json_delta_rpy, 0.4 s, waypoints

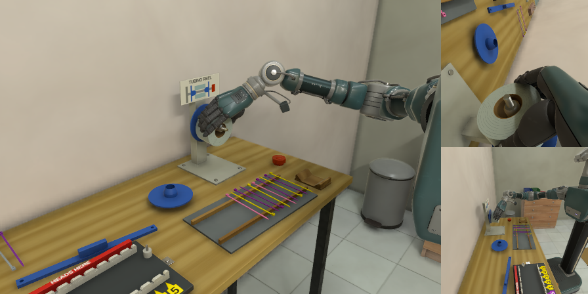R 636 -229 147, 60 -3 -80, 16 98 8, 96, tips 14 -9 124, 22 104 125, 4 100 126, -12 98 122, -28 98 106. Base. Camera 126 598 511, 47 -78 -40, -86 -52 0

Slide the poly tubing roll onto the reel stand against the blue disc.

{"arm": {"position": {"x": 4.8, "y": -3.1, "z": -4.9}, "rotation": {"roll": -0.2, "pitch": -0.3, "yaw": -0.5}, "grip": 0.85, "thumb": {"thumb_x": -1.3, "thumb_y": 4.2, "thumb_z": 0.9}, "index": {"index_x": -0.8, "index_y": -2.4, "index_z": 1.0}, "middle": {"middle_x": -0.3, "middle_y": -1.8, "middle_z": 0.0}, "ring": {"ring_x": 0.0, "ring_y": -0.7, "ring_z": 0.2}, "little": {"little_x": 0.0, "little_y": 1.0, "little_z": 0.0}}, "base": {"forward": 0.0, "left": -0.1, "turn_left": 0.0}}
